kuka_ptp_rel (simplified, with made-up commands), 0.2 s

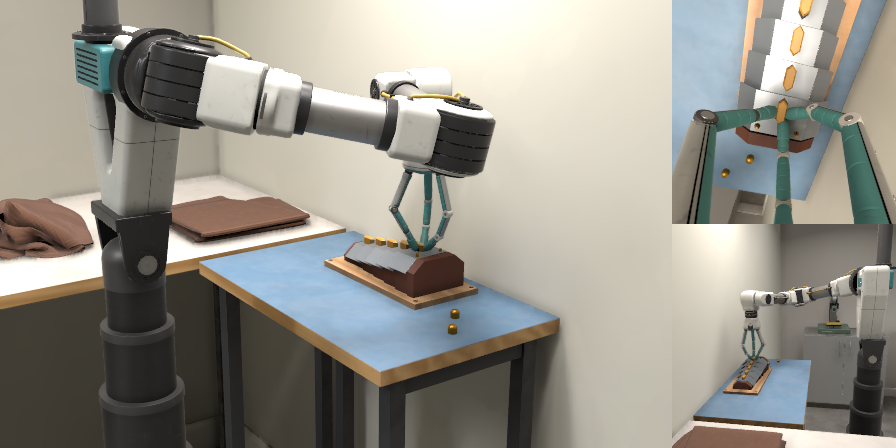R joints 76 32 -83 108 79 -93 90, 544 -58 939, -1 1 -100, 97 -25 -1, 8, tips 0 -15 199, 7 3 198, -8 3 197. Torso joints 411. Camera -468 -1450 1486, 49 83 -28, 86 -51 -1

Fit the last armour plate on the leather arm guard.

GRIP(0.0)
